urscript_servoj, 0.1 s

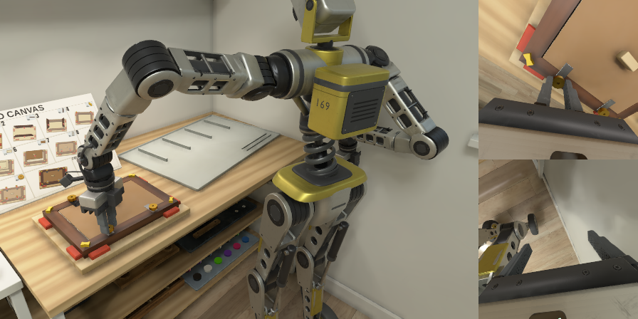R joints -52 12 5 135 0 -85 0, 112 -308 -16, -1 -20 -98, 11 -97 20, 110. L joints 50 113 -103 96 105 -40 -164, 131 603 71, -1 0 -100, 67 -74 0, 22. Torso joints 484. Base. Camera -625 696 637, 74 -49 -46, -53 -85 4
servoj([-0.9094, 0.2042, 0.0938, 2.3560, -0.0003, -1.4812, -0.0059]) # right
rq_move(0) # right
servoj([0.8673, 1.9702, -1.7901, 1.6770, 1.8399, -0.7013, -2.8554]) # left
rq_move(203) # left
set_torso([0.484])
set_base([0.000, 0.000, 0.0000])

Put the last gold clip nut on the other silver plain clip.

servoj([-0.9087, 0.2040, 0.0929, 2.3567, -0.0014, -1.4829, -0.0056]) # right
servoj([0.8708, 1.9669, -1.7934, 1.6736, 1.8373, -0.6996, -2.8948]) # left
rq_move(254) # left
set_base([0.000, 0.000, -0.0003])
